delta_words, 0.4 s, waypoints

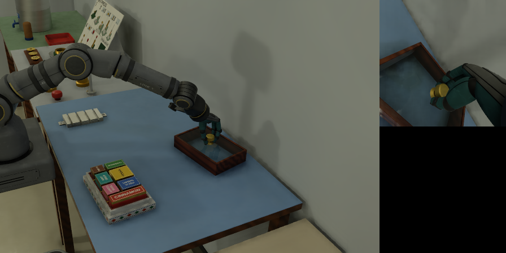R 90 716 1159, 6 99 -8, 77 0 64, 16, tips 13 23 105, 20 53 106, 5 51 106. Base. Camera 771, 2 50 87, 100 -3 0

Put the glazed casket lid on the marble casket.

R up 1 away 1 close 16t501513496i499492498m500497498 B500500500
